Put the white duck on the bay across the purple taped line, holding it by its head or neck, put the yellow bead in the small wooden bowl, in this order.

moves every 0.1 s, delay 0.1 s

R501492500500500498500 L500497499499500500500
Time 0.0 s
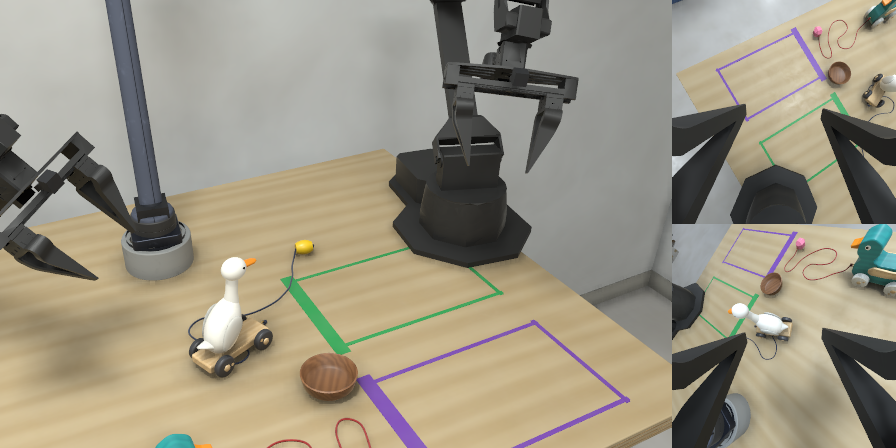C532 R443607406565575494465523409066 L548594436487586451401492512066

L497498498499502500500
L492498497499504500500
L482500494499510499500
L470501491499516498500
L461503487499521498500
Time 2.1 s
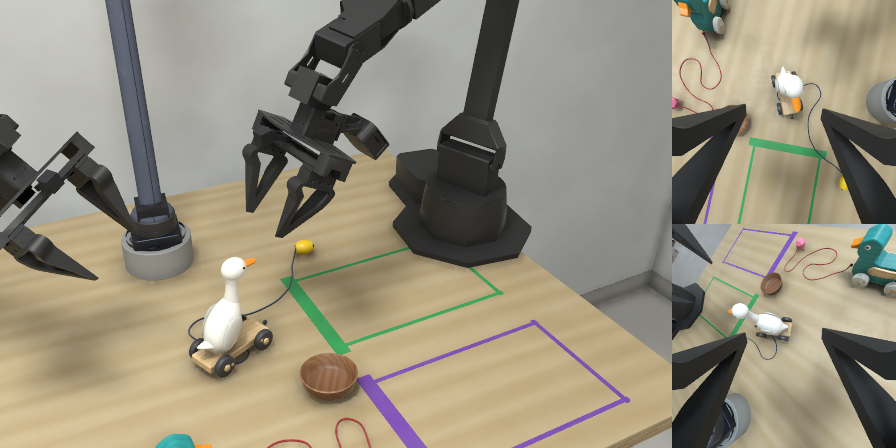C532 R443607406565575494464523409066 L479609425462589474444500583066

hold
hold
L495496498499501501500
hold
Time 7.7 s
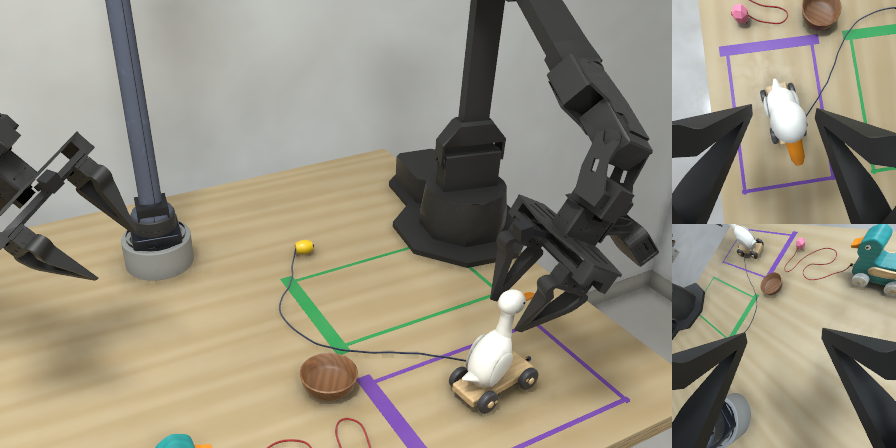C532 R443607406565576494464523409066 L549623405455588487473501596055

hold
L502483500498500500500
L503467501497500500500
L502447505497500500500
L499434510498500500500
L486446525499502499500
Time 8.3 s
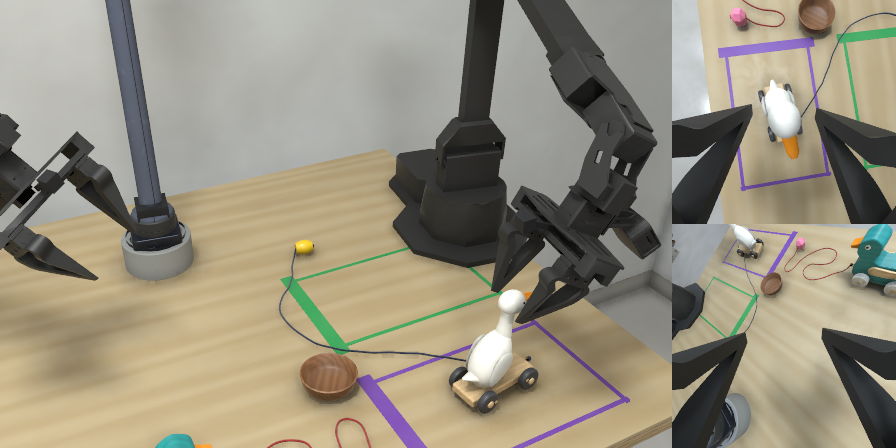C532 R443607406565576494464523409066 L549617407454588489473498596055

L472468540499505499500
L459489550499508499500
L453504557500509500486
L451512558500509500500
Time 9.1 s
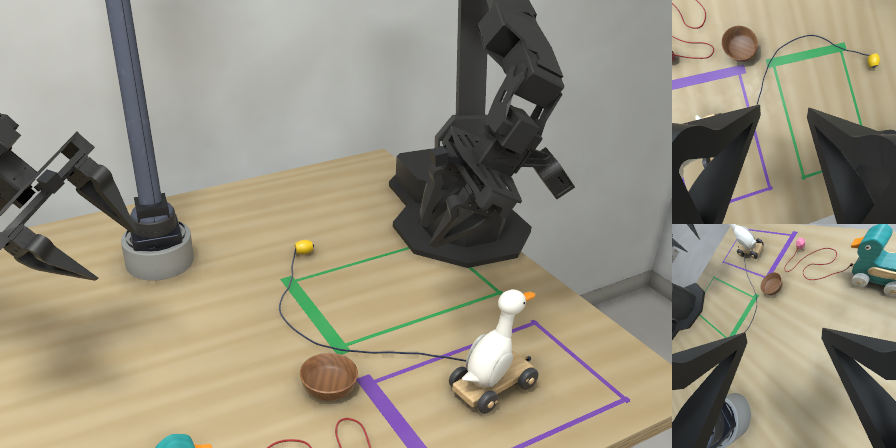C532 R443607406565576494464523409066 L526616435454589500486493599041

L450518557500509501500
L451520556500509501500
L452522556500509501500
L453525555500509502500
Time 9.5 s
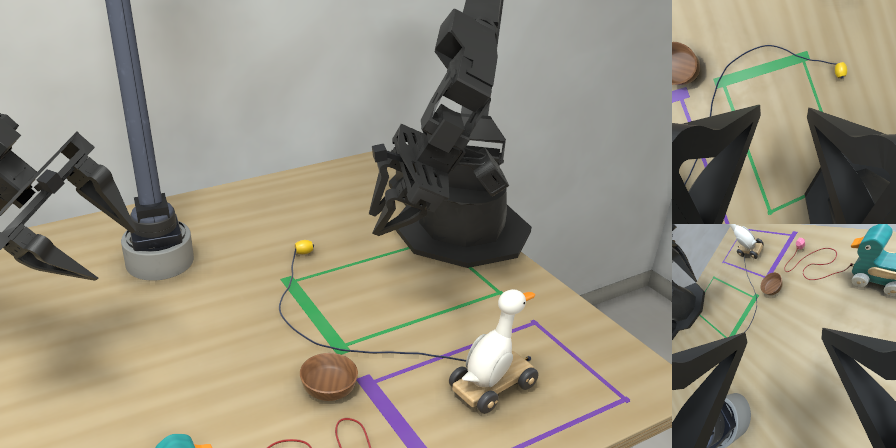C532 R443607406565576494464523409066 L511623453454589507495490599041

L455528553501509502500
L460530547501509502500
L468531539501508501500
L477528528
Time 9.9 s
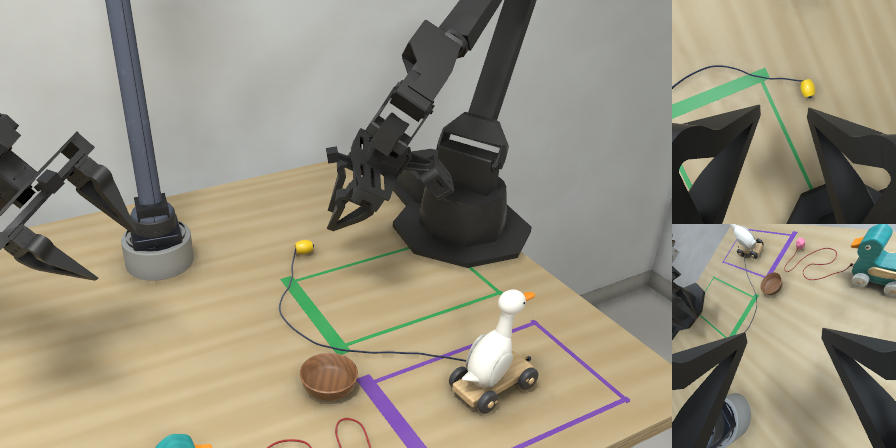C532 R443607406565576494464523409066 L497631468454588512504489599041

L485522518501503500500
L492514510
L496507505501501500500
hold
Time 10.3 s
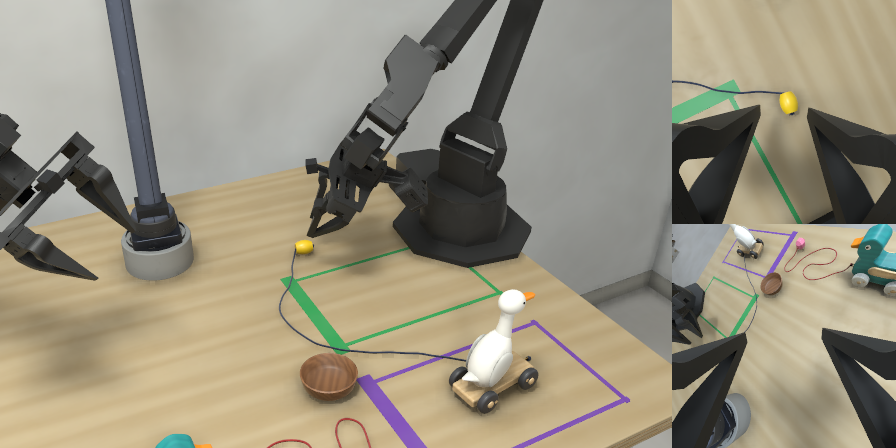C532 R443607406565576494464523409066 L493638473454588514508488599041

hold
L497508502
L494515504
L491524506
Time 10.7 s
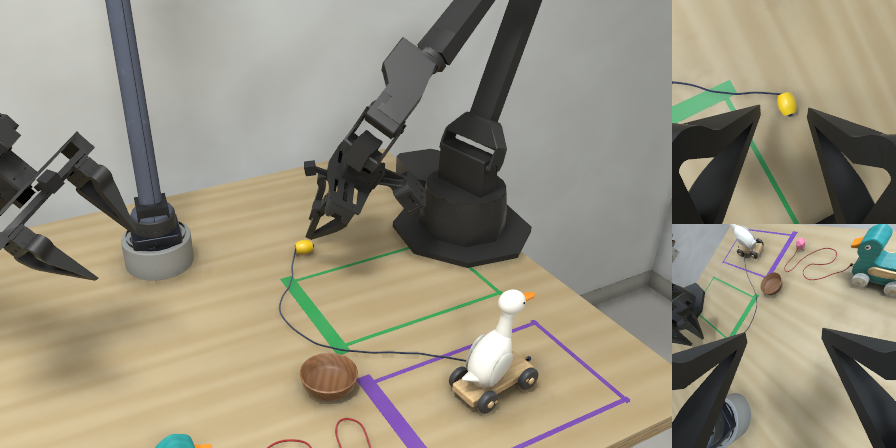C532 R443607406565576494464523409066 L492639474454588515509488599041

L491529507
L492527506
L495521504
L497513503
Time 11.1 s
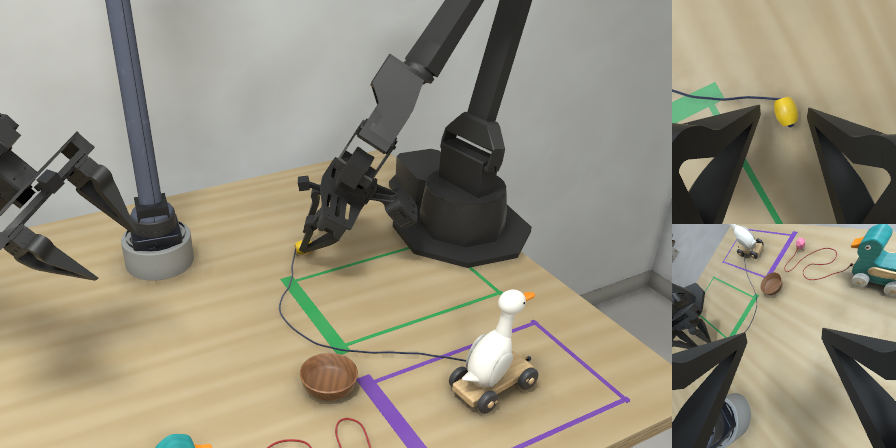C532 R443607406565576494464523409066 L489647476454588515509488599041

hold
hold
L500502501500500500460
hold
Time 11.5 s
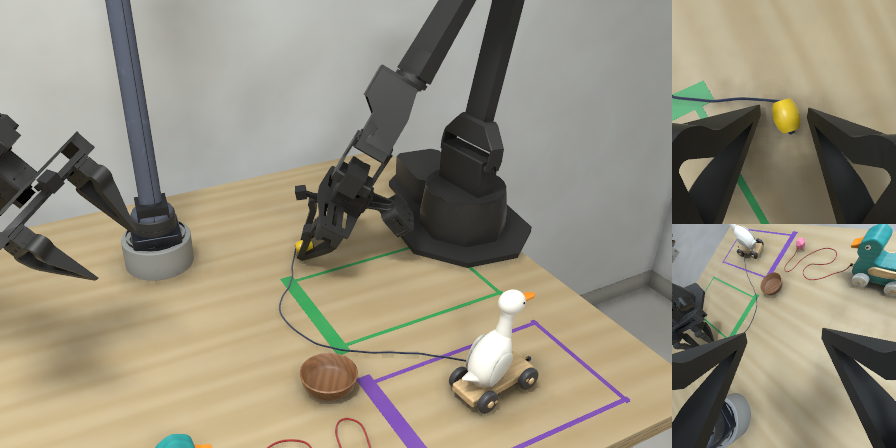C532 R443607406565576494464523409066 L489649476454588515509488599041

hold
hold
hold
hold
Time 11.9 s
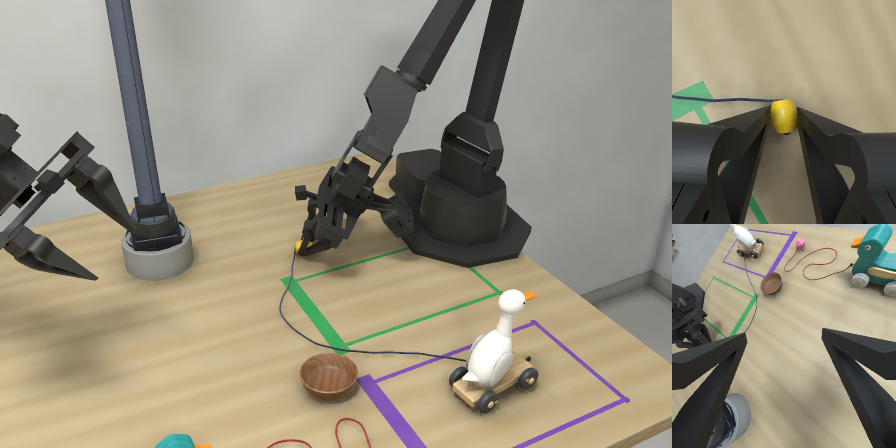C532 R443607406565576494464523409066 L489649476454588515509488599021

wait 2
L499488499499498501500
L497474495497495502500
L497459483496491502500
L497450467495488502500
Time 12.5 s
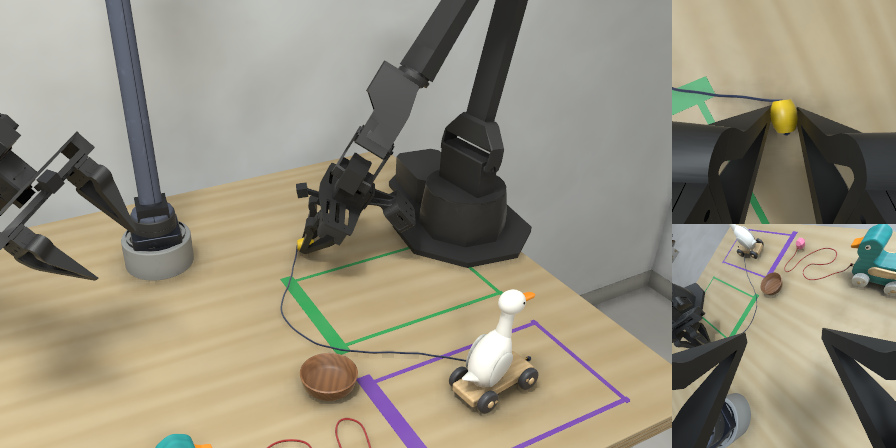C532 R443607406565576494464523409066 L489645475454588512503487599021

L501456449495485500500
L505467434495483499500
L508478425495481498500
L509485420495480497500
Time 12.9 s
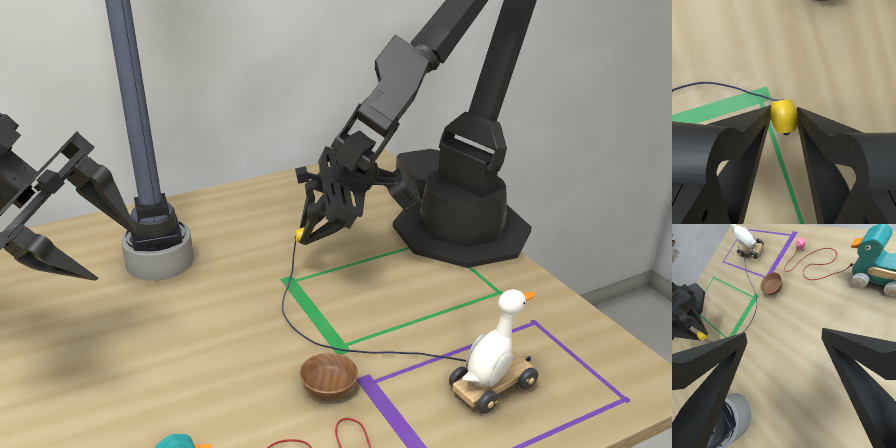C532 R443607406565576494464523409066 L491635459455589501486492599021

L511492419496480496500
L511494419497480496500
L511495419497480496500
L510496419497480496500
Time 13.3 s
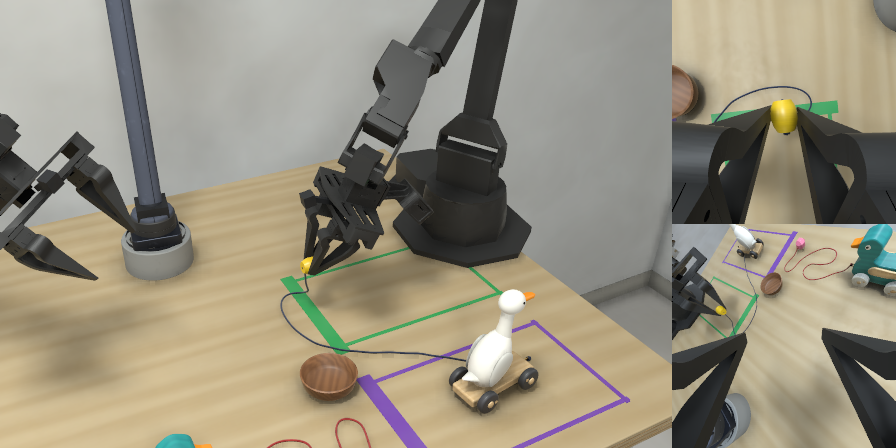C532 R443607406565576494464523409066 L494633435460591489465496593021

L510500422497481496500
L510507426497482497500
L509518438497486498500
L507527452
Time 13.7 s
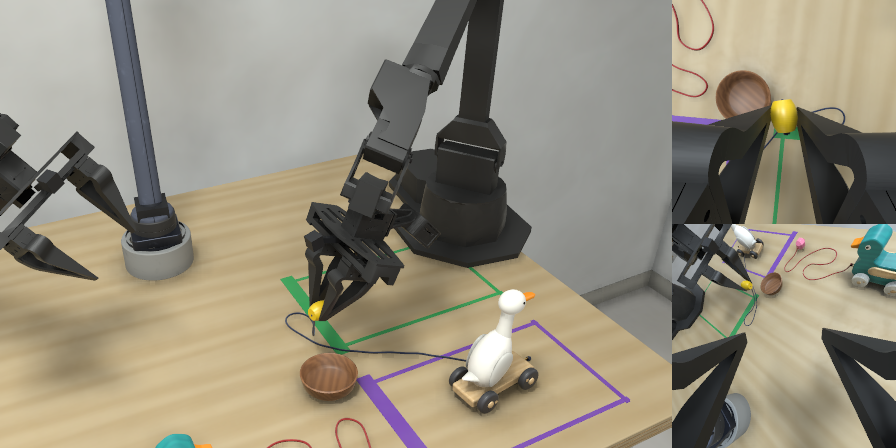C532 R443607406565576494464523409066 L498636413467592481447499585021

L504531468
L502530480
L500522487
L499515491
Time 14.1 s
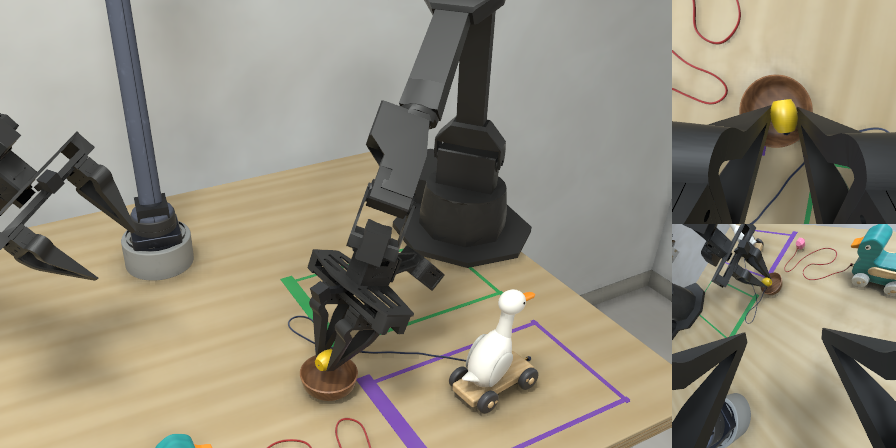C532 R443607406565576494464523409066 L499646407468592479445500584021

hold
hold
L500500497
hold
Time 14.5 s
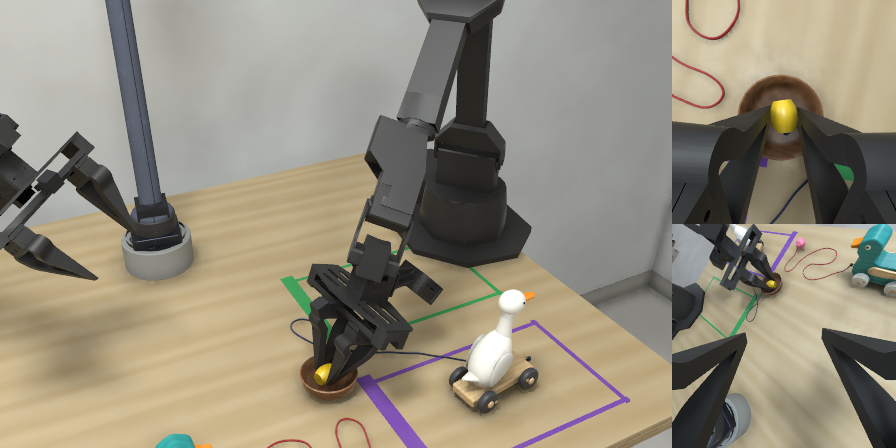C532 R443607406565576494464523409066 L499648406468592479445500583021

L499493497498500501500
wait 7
L498493497498500501510
L498493497498500501507
hold
L499486496498499501500
